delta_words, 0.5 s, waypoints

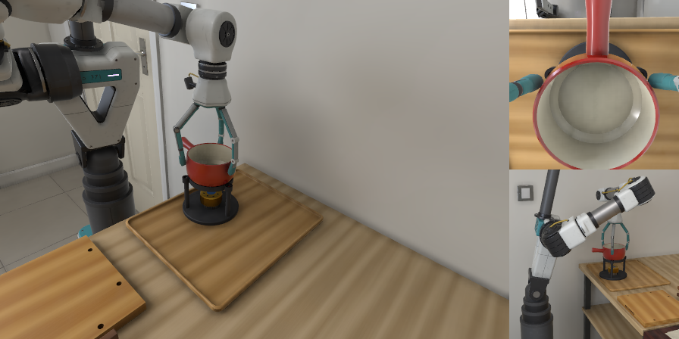R -75 361 640, 0 100 0, 95 0 32, 124, tips 0 -67 199, 60 36 199, -59 35 200. Camera 518, 5 51 86, 100 -9 0

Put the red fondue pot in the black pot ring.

R up 18 near 1 open 13t500492500i504502500m494503500
